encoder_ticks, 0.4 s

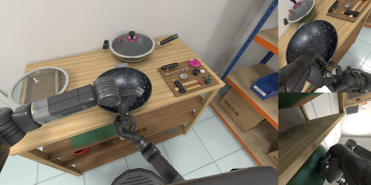R joints -8 -1 -23 72 -23 56 -96, 388 5 59, 79 -2 61, 3 100 -1, 2, tips 19 34 106, 18 59 108, 7 44 76, -10 41 68, -21 40 61. L joints 60 24 -79 109 49 -86 74, 367 -1 83, -36 -6 -93, -93 16 34, 49, tips 15 -17 124, 21 -78 125, 4 -83 125, -12 -75 121, -28 -90 109. Torso joints 385. Base. Head -10 52. Camera 65 -12 630, 60 -11 -79, -17 -98 0
1953,2036,1785,2870,1785,2685,952,2,19,34,106,18,59,108,7,44,76,-10,41,68,-21,40,61,2727,2317,1146,3289,2601,1072,2892,49,15,-17,124,21,-78,125,4,-83,125,-12,-75,121,-28,-90,109,385,0,0,2048,1935,2640

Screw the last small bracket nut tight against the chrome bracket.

1953,2036,1785,2870,1785,2686,952,0,8,37,106,27,55,108,7,44,75,-10,41,68,-21,40,61,2726,2317,1146,3288,2603,1073,2891,34,15,-25,123,21,-73,125,3,-80,125,-12,-75,122,-28,-90,109,385,0,0,2048,1935,2640
